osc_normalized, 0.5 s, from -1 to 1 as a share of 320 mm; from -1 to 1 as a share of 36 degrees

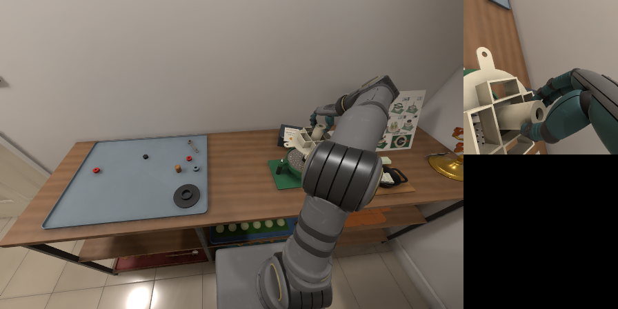R 483 -222 273, 12 -22 -97, 87 50 -1, 28, tips 13 17 105, 20 58 105, 5 58 105. Base. Head -6 47. Camera 19 150 661, 68 -7 -73, -10 -99 0

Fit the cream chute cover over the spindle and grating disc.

[-0.001, 0.000, -0.088, 0.000, 0.000, 0.000, 0.68, 0.000, 0.000, 0.000, 0.000, 0.000, 0.000, 0.000, 0.000, 0.000, 0.000, 0.000, 0.000, 0.000, 0.000]
